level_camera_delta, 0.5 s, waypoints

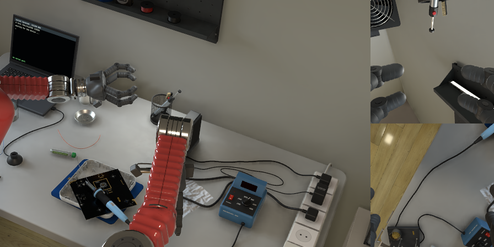R 55 1115 983, 0 100 0, -13 0 99, 126, tips 18 -74 147, 18 74 147, -18 74 147, -18 -74 147. L -54 1179 1536, 99 -9 12, -13 -14 98, 61, tips 18 38 139, 18 -39 139, -18 -38 139, -18 39 139. Camera 1351, 6 65 75, 100 -9 0

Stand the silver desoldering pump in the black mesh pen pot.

R500500500500500500500 L496498499500500499501t500500500i500499501m500499501r500501501
